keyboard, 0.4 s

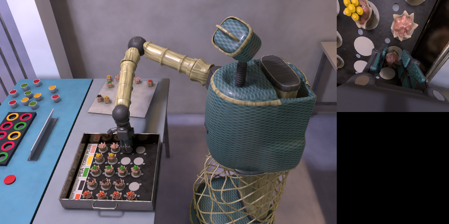R -286 1229 1154, 0 100 -1, 6 1 100, 38. Base. Camera 1261, -3 65 76, 100 5 0

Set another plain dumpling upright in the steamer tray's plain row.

> z14
